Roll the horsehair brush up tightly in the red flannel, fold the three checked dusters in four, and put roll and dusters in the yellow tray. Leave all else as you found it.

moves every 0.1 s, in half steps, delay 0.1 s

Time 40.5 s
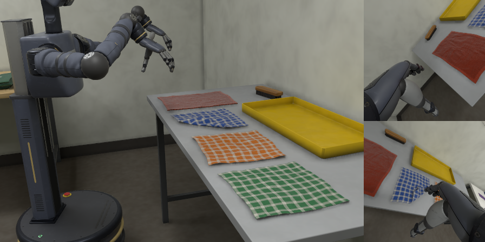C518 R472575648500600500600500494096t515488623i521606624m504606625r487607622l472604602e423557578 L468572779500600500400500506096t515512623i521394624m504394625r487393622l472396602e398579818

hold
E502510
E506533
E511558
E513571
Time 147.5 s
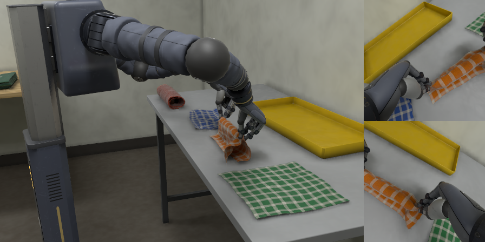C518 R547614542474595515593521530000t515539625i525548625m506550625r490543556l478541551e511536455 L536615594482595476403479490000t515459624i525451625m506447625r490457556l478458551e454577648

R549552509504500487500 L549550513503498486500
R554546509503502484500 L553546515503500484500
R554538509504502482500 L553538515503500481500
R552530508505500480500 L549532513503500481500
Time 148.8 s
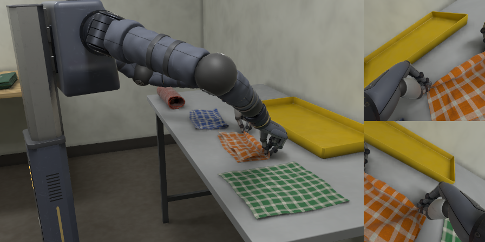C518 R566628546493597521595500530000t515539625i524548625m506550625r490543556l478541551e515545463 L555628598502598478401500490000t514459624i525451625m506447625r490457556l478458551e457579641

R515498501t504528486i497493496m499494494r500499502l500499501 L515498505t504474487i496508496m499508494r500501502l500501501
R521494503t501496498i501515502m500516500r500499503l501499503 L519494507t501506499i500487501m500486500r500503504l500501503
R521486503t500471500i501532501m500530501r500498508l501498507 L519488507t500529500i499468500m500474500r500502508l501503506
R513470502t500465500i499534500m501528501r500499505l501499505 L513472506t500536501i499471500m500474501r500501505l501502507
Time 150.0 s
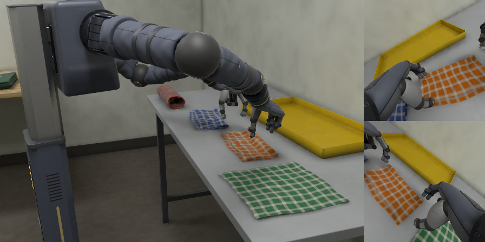C518 R554605533488598518579498562061t515509624i524585625m506584625r490541566l478539559e501530446 L537607584509598480406501465060t515491625i524416625m507415625r490460566l479461559e453583640

R453480464501468498500 L407482434500472500500e490528457
R464484473500476500500 L414484440502472501500e493524450
R474488480500482500500 L423484444502476501500e499518448
R486494488500490500500 L434486452500480500500e511502463
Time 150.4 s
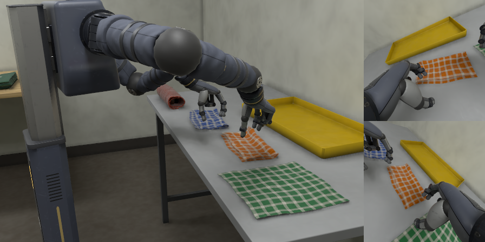C518 R546601527485598516565497576061t515509624i524585625m506584625r490540566l478539559e493528440 L519603571514598483415503447060t515491625i524416625m507415625r490460566l479461559e452588631

L446490460499482502500e524488478
L459492471501486503500e527480486
L469494478502492501500e523482489
L482498487e512490495
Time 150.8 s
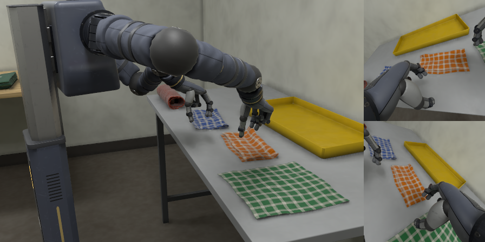C518 R545601526485598516564497576061t515509624i524585625m506584625r490540566l478539559e492528440 L509601564516598485422503438060t515491625i524416625m507415625r490460566l479461559e456585627

Le504496497
hold
hold
B500500499
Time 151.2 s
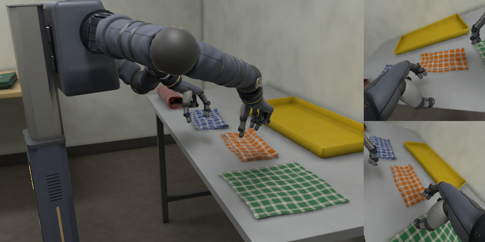C518 R545601526485598516564497576061t515509624i524585625m506584625r490540566l478539559e492528440 L508601564516598485422503438060t515491625i524416625m507415625r490460566l479461559e457584627

L500500500500498500500 B502500492
B506500479
R499500497 L501500498500500500500 B511500464
B515499451
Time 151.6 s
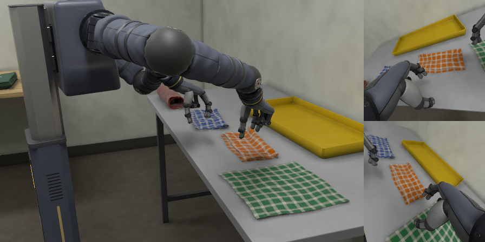C518 R545601519486598517569497573061t515509624i524585625m506584625r490540566l478539559e488528436 L511601559515598484419503442060t515491625i524416625m507415625r490460566l479461559e463584625

B517499440
R501500498 L501500498 B519499434
R499500497 B521499430
B521499428
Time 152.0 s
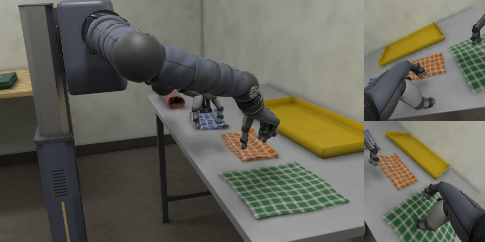C518 R544601496490598519582497558061t515509624i524585625m506584625r490540566l478539559e471528426 L518601542511598481409503459060t515491625i524416625m507415625r490460566l479461559e484584616

B520499430
B518499437
B516499446
B513499457
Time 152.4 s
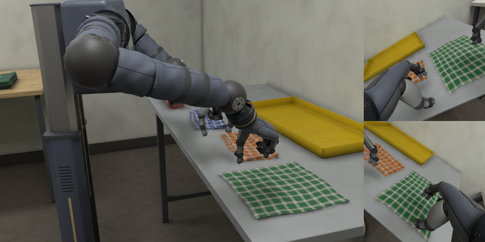C518 R538601474493598521591497541061t515509624i524585625m506584625r490540566l478539559e452528419 L521601524507598480403503478060t515491625i524416625m507415625r490460566l479461559e502584603

B509499470
R500498504 B504500485
R500498504 L498500504 B506500497
R500498504 B518500501
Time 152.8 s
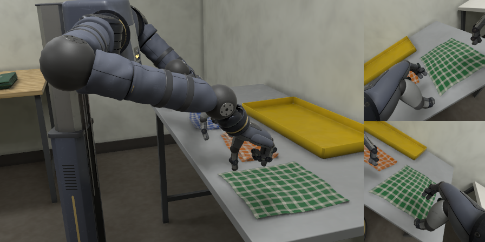C518 R535601468495598521594497535061t515509624i524585625m506584625r490540566l478539559e448528418 L522601519506598479401503484060t515491625i524416625m507415625r490460566l479461559e508584599

B533500501
L512504499 B545500500
B550500500
B548500500
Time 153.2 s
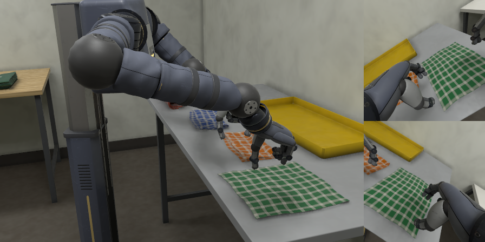C518 R554601467495598521594498535061t515509624i524585625m506584625r490540566l478539559e465528417 L541601518506598479401503484060t515491625i524416625m507415625r490460566l479461559e525584598

B539500500
B524500500
hold
hold
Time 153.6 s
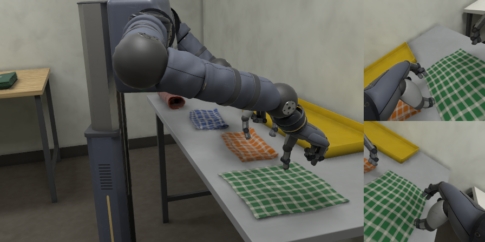C518 R566602466494598521593498535061t515509624i524585625m506584625r490540566l478539559e477528417 L552601517506598479401502484060t515491625i524416625m507415625r490460566l479461559e537584597

hold
hold
hold
hold
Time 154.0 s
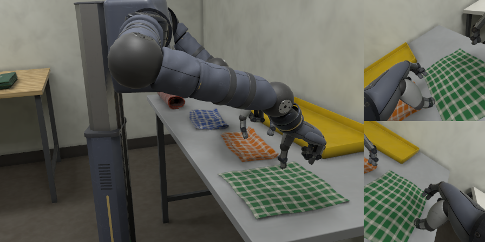C518 R565601466495598521594498535061t515509624i524585625m506584625r490540566l478539559e477528417 L551601517506598479401503484060t515491625i524416625m507415625r490460566l479461559e537584597

hold
hold
R500522498 L500522500e506496508
R506546496 L502546500e511492515
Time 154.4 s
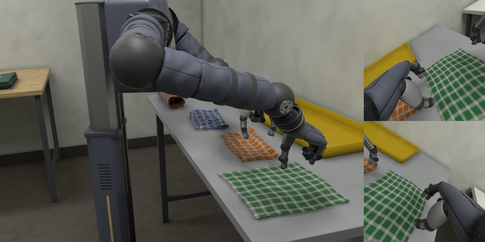C518 R565603466495598521594497535061t515509624i524585625m506584625r490540566l478539559e477528417 L551603517506598479401503484060t515491625i524416625m507415625r490460566l479461559e537584598

R508560494 L504560500e517488519
R508562494500498500500 L504562500e511492515
R504554494 L502554502e499504512
R504538496 L500538500e492508506
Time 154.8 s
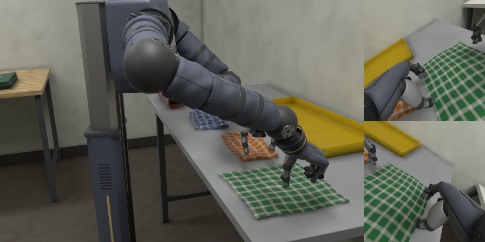C518 R566617465494598521593498536061t515509624i524585625m506584625r490540566l478539559e483531417 L552617517506598479401503483060t515491625i524416625m507415625r490460566l479461559e539583601

R500522498 L498520500
hold
R500500500 L500500502500498500500
hold
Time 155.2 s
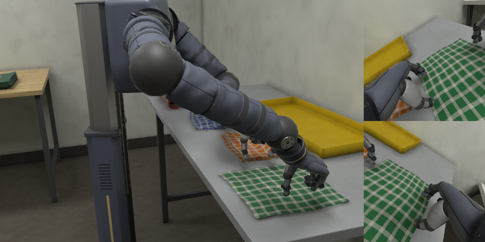C518 R566619464494598521593498536061t515509624i524585625m506584625r490540566l478539559e485532417 L552618517506598479401503483060t515491625i524416625m507415625r490460566l479461559e538584602

L500500500
hold
R500508500t500506500i500494500m500495500 L500510500t500495500i500505500m500505500
R502526502 L504526500
R504538504i500494500m500495500 L506538500i500505500m500505500
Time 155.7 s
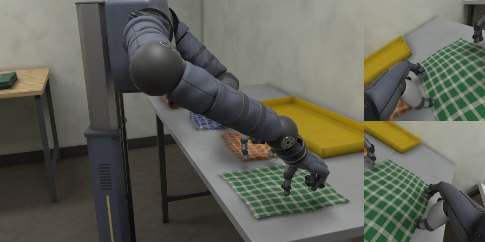C518 R567620464494598521593497536056t515511624i524582625m506582625r490540566l478539559e486533418 L552620517506598479402503483056t515489625i524418625m506418625r490460566l479461559e537585602

R504540502t500504500i500495500m500495500 L504540500t500496500i500505500m500505500
R502536502t500504500m500495500 L502536502t500496500i500505500m500505500
R500528500i500496500m500495500 L500528502t500496500i500505500m500505500
R500518500t500504500i500496500m500495500 L500518500t500496500i500506500m500505500e500500502
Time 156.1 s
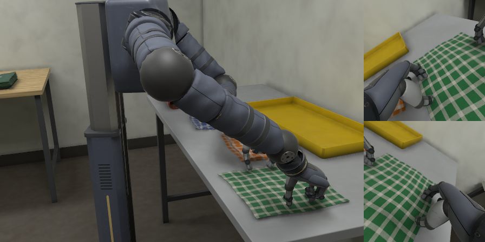C518 R567628465494598521593497536044t515517624i524576625m506575625r490540566l478539559e490536419 L553628517506598479402503483045t515484625i524425626m506424625r490460566l479461559e535587603

Rt500504500i500496500m500495500 Lt500496500i500506500m500505500
Rt500504500i500497500m500495500 Lt500495500i500506500m500505500
R498504500t500504500i500497500m500495500 Lt500495500i500506500m500505500
Rt500504500i500497500m500496500 Lt500495500i500506500m500505500
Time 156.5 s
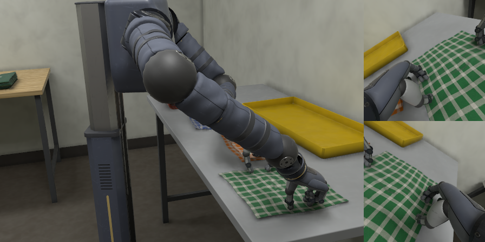C518 R568629465495598521593497536035t515521624i524571625m506570625r490540566l478539559e490536419 L553629517507598479402503483035t515480625i524432626m507429625r490460566l479461559e536586603

R498502502t500504500i500497500m500496500 Lt500495500i500506500m500505500
Rt500504500i500497500m500496500 L500504498t500494500i500506500m500505500
Rt500504500i500497500m500496500 Lt500494500i500506500m500505500
Rt500504500i500497501m500496501 Lt500494500i499506500m500505500
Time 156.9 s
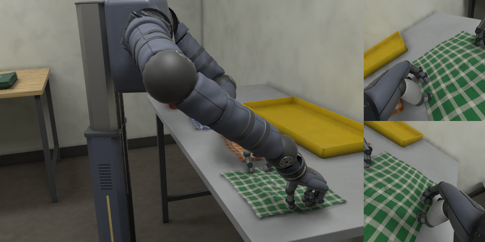C518 R567629465495598521593497536027t515525624i524568625m506565625r490540566l478539559e490536419 L553629517507598479402503483023t515475625i524439626m507435625r490460566l479461559e535586603

Rt500504500i500497501m500496501 Lt499494500i499506500m500505500
Rt499504500i500496500m500496501 Lt499494499i500506499m499505500
R498504500t499504500i500494500m500495500 Lt499493499i500506499m500505500
Rt500504500i500494500m500495500 Lt500494499i500506499m500505500
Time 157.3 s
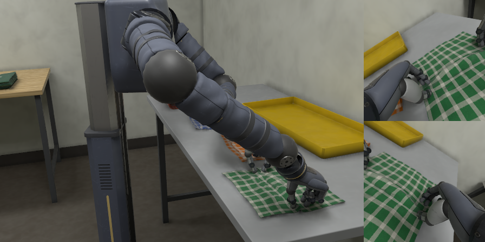C518 R568629465495598521593497536018t515530624i524564626m506560625r490540566l478539559e490536419 L553629517507598479402503483010t515469625i524446625m506440625r490460566l479461559e535586603

Rt500505500i500495500m500495500 L500504498t500495500m500504500
R498504502t500505500i500494500m500496501 Lt500495500i500504499m500504500
Rt500505500i500494500m500496501 Lt500495500m500505500
Rt500505500i500494500m500496501 Lt500494500i500503500
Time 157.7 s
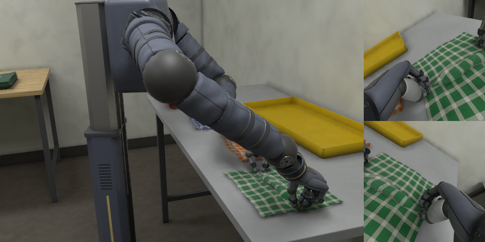C518 R568629466495598521593497536006t515534625i524557626m506554625r490540566l478539559e491536419 L553629517507598479402503483002t515465625i524451625m507445625r490460566l479461559e535586603

R496504500t500506500i500493499m500495500 Lt500492499m500505500
R496496500t500506500i500493499m500494500 L500496498t500497499m499506500
R496482500t499508499m500498499 L500482498
R500470500t500513496i498494498m499494497 L500470500t500495499i499500500m499502499
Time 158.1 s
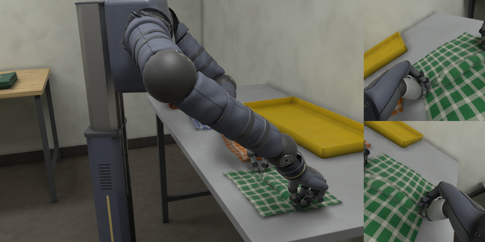C518 R567628466494598521593497536000t515538626i524548625m507551627r490540566l478539559e489535418 L553628516506598479402503483000t515463625i524453625m506450626r490460566l479461559e536586602

R500464500t502528488i496489495m498487492r500501498l501500498 L500464502t502479493i497505498m499507495r500500498l500500499
R500472500t505540478i494483491m497479487r500500497 L500472502t504465484i495512494m499513491r500500497l501500498
Rt506543475i493482490m497477486l501500497 L500486500t506458476i494518491m498520487l501500497
R500498500i494483491r500500497 Lr500500497
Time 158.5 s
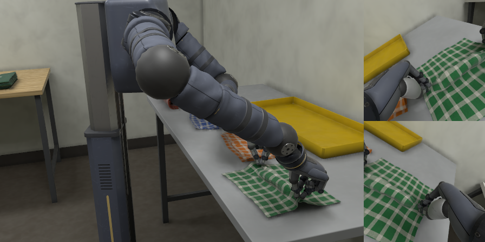C518 R567622466495598521593497536000t515540625i523546624m507551626r490540564l479539558e487533418 L553622517506598479402503483000t515457624i524453624m505449625r490460564l479461558e537585602

Rr500500497l501500498 Lr500500497l501500497
Rr500500497l501500498 Lt506468480i493519490r500500497
Rt506536477r500500497l500500498 Lr500500497l500499498
Rl500500498 Lr500499497l500500498
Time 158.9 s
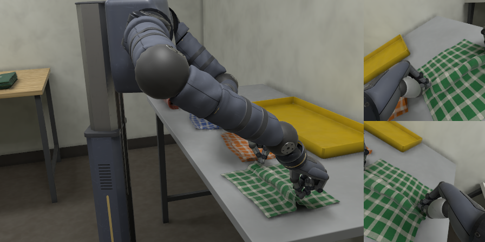C518 R567622466494598521593497536000t515546623i524548625m506546624r490540561l479539555e487533418 L553622516506598479402503483000t515450622i524453625m506452624r490460561l479461555e537585602

Rt500497501i500503501m501504501r500501499l500501499 Lt501500500i499500499m500501500l500499499
Rr500501502l500500502 Lt500501501i499500500m501500500r500499500l500499501
Rr500501504l500500504 Lt501490496i497506497m500505497r500500502
Rt501511496i498494497m499496497r500501500l500500501 Lt502484492i496511495m499507495r500499499l500499499
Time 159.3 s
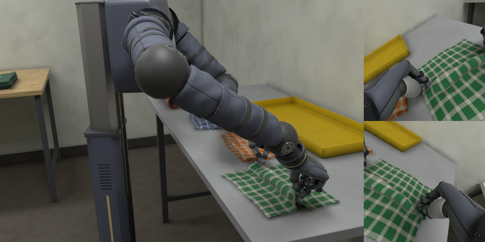C518 R567622465494598521593497536000t516543624i524551626m506550625r490541561l479540556e487533418 L553622516506598479402503483000t516451623i525449626m506452624r490459559l479460554e537585602

Rt501513495i498493497m499495497r500500497l501501498 Lt500494496i498507497m499503498r500499497
Rr500500497 Lt500495497i499506498
Rt500508497i499495498m500497499r500501497l501501498 Lt500497498i499504499m500501500r500499497l500499498
Rt500501499i499498499m500501500r500501497l500500498 Lt498504500i500501500m500498501l500499498
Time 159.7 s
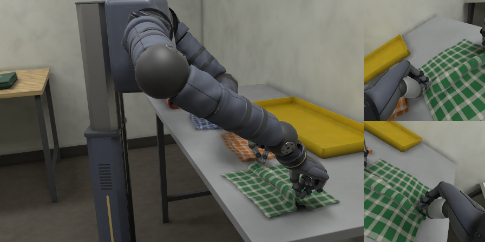C518 R567622466494598521593497536000t516545624i524551626m506549625r490541559l479541554e487533418 L553622516506598479402503483000t516451622i525450626m505452624r490458557l478459552e537585602

Rt500500499i499499499r499501498l500501498 Li499500500m500498502r499499499l500499499
Rt500501499r499500501l500500501 Lm500497502r500500502l501501502
Rt500502499i500498499 Li501500500m499497502r500501502l500501501
R500496500t500497500i501502501m500504501 L498498500t499507501i501496501m499492502l500500501
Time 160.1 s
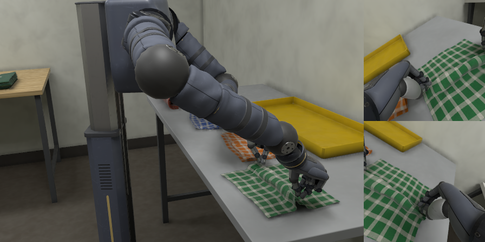C518 R567622466494598521593497536000t516544623i524552625m506550625r490542558l478541553e487533418 L553622516506598479402503483000t515453621i525449626m505453624r490458557l478459552e537585602

R500494500t499480502i503517503m500519503r500500503l500500502 L494494500t498524504i503481504m499476505r500501502l500500503
R500490498t499464502i502531502m500535502r500500504l501498504 L492492500t498541503i503466502m500460504r500501507l501501503
R500490498t500463500i499534499m500535500r500499503 L494490500t500539500i501468500m501465500r500501506l501502506
R500490498i498522498m500523498r500500502l500499503 L494490498t501525498i498477497m501478497
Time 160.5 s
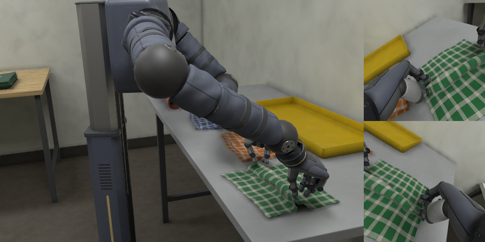C518 R567621465495598521593497536040t515519626i527574628m506575628r490541562l479540556e486533418 L552621517506598479402503483042t514481625i528426629m504423629r490459562l478460555e537585601

R500492500i497511498r500500502l500500502 L494490498t501510499i497491498r500500502l500501504e506494496
R498494500r500500502 L494494500i497493497m501498499r500500502
R498496500t499500500m501500499r500500502 Li498496498
L500498500
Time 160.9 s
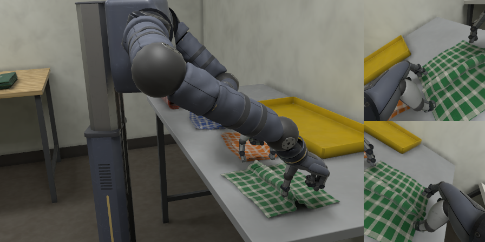C518 R567619465494598521593497536073t515503624i524590626m506591626r490541564l478539559e485532417 L551619516506598479402503483073t515498624i525411627m505409626r490459565l478461560e537584601

Rr500499501 Li500499499
Rt500503500i500501499m500499500r500499501 Lt500497500i499498499m501500499
R500516500t500507500i500497499m500495500 L500516500t500492501i499503500m501504500
R500542500i500496500 L500542500i500505500m501505500
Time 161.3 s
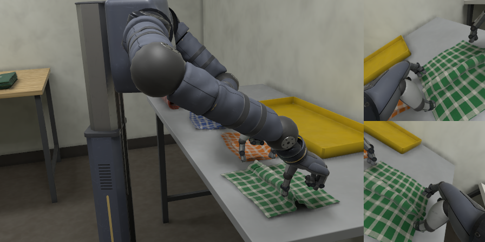C518 R567619465495598521593497536071t515504624i524591625m507590625r490540566l478539559e486533418 L551619516506598479402503483073t515496624i524408625m506409625r490459566l478461560e537585601

R500552500t500506500i500494500m500495500 L500552502t500494500m500505500
R500546500t500505500i500494500m500495500 L500546500t500496500i500504500m500505500
R500528500t500504500i500495500m500495500 L500530500t500497500i500505500m500505500
R500512500t500504500i500495500m500495500 Lt500496500i500505500m500505500
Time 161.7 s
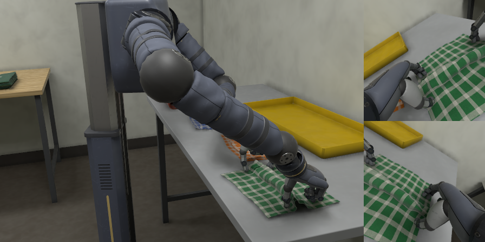C518 R567629465495598521593497536056t515512624i524583625m507582625r490540566l478539559e490536419 L551629516507598479402503483058t515489624i524415625m506416625r490459566l478461560e534587602

R498504500t500504500i500495500m500495500 Li500505500m500505500
Ri500495500 Lt500496500i500505500m500505500
Rt500504500i500495500m500496500 Lt500496500i500505500m500505500
Rt500504500i500495500m500496500 Li500505500m500505500
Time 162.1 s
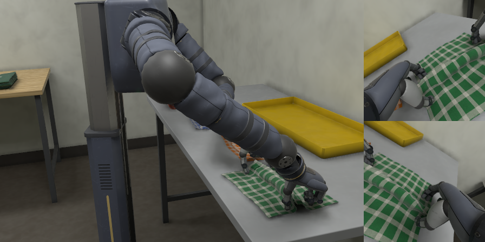C518 R567630465495598521593497536049t515514624i524578625m507578625r490540566l478539559e490536419 L551629516507598479402503483051t515486624i524421625m507419625r490459566l478461560e534587602

Ri500495500m499496500 Lt500496500i500505500m499505500
Rt499504500i500495500m499496500 Lt499496500i500505500m499505500
R500504502t499504500i500496500m500496500 Lt499496500i500505500m499505500
Rt499504500i500496500m500496501 L500506500t499496500i500505500m500505500
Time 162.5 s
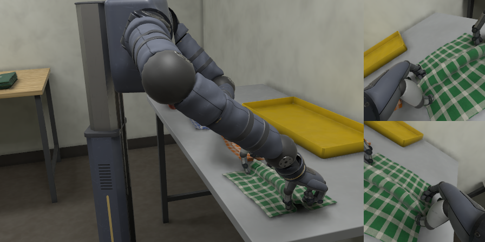C518 R567629465495598521593497536041t516517624i524571625m506574625r490540566l478539559e490536419 L551629516507597479402503483043t515483625i524427626m506423625r490459566l478461560e534587602

Rt500504500i500496500m500496501 Lt500496500i500505500m500505500
R498504500t500504500i500496500m500496500 L502506500t500495500i500506500m500505500
Rt500504500i500496500m500495500 Lt500495500i500506500m500505500
Rt500504500i500496500m500495500 Lt500495500i500506500m500505500
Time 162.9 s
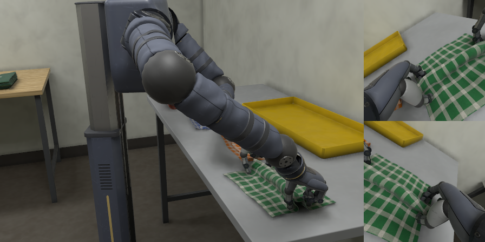C518 R567629465495598521593497536031t515522624i524566625m507569625r490540566l478539559e490536419 L551629516507597479402503483032t516479625i524435626m506429625r490459566l478461560e534587602

R498504500t500504500i500495500 L500506500t499495500i500506500m500505500
Rt500504500i500495500m500496500 Lt499494500i500506500m500504501
Rt499505500i500495500m500496500 Lt499494500i500506500m500504501
Ri500495500m500496500 Lt499494500i500506500m500505501
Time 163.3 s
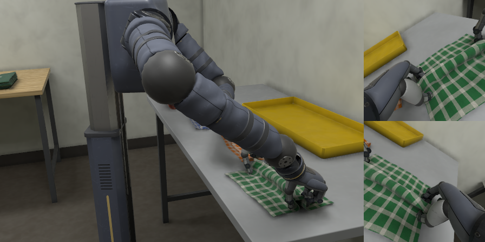C518 R567629465495598521593497536023t516525624i524561625m507564625r490540566l478539559e490536419 L551629516507597479402503483023t515475625i524441626m507433625r490459566l478461560e534587602

R498504502t499505500i500495500m500496501 L500506500t500494500i500506500m500505500
Rt500505500i500495500m500496501 Lt500494500i500506500m500506500
Rt500505500i500495500m500496501 Lt500494500i500507499m500505500
Rt500505500i500495500m500495500 L500506500t500494499i500506498m500505500
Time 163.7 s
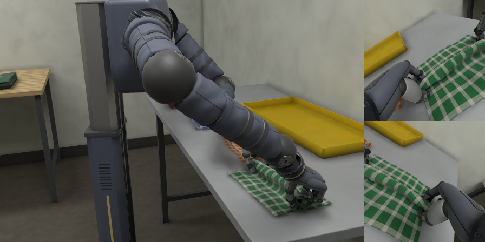C518 R567629466495598521593497536011t515531624i524555626m507559625r490540566l478539559e490536419 L551629516507598479402503483010t515468625i524448626m507439625r490459566l478461560e534587602

Rt500505500i500494500m500495500 Lt500493499m500505500e504496500
Rt500505500i500494499m500495500 Lt500493499m500505500
R498492500t500505500m500496501 L500492500m499504501
R498472500t500506500m500496501 L498472500t500494500m499504501
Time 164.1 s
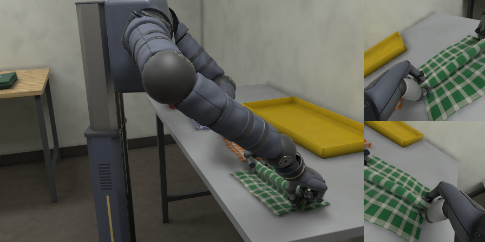C518 R567629466495598521593497536001t515535625i524549625m507553625r490540566l478539559e490536419 L551629516507598479402503483000t515463625i525451625m507445625r490459566l478461560e535587601

R500458500t500507499m500495500 L500458498t500494500m500505500
R500454500t500508499m500494499 L500454500t500493499m500506499
R500466500t501513496i498494498m499494497 L500468502i498500500m500504499
Rt503529488i495487494m498487492r500501498l500500498 L500486500t502479492i496508497m499509495r500500499l501500499
